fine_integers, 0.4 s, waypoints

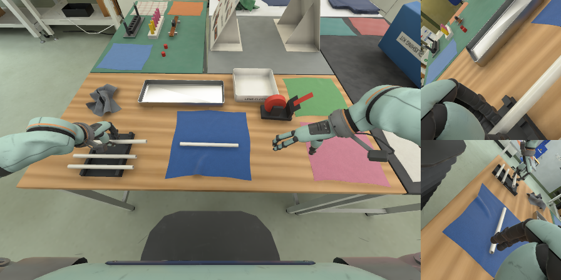R 338 -237 952, 0 0 -100, 17 98 0, 81, tips 13 -10 103, 18 89 104, 3 90 105. L 407 328 885, -1 0 -100, -100 1 1, 9, tips 13 -27 104, 18 -49 105, 3 -49 106. Base. Head 0 52. Camera 132 0 1349, 51 0 -86, 0 -100 0
33822,-23691,95227,2750,31288,-24,8060,1271,-1042,10328,1782,8904,10426,342,8966,10526,40664,32827,88453,22100,-22229,-138,889,1304,-2732,10433,1787,-4866,10537,343,-4896,10596,0,0,0,-5,9000

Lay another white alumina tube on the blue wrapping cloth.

33846,-23690,95220,2748,31291,-16,8060,1258,-1031,10331,1785,8895,10429,337,8960,10529,40035,18377,88593,22073,-22245,-129,0,1420,-4433,9849,1701,-3715,10077,378,-4157,10283,-3,-6,1,-3,8993
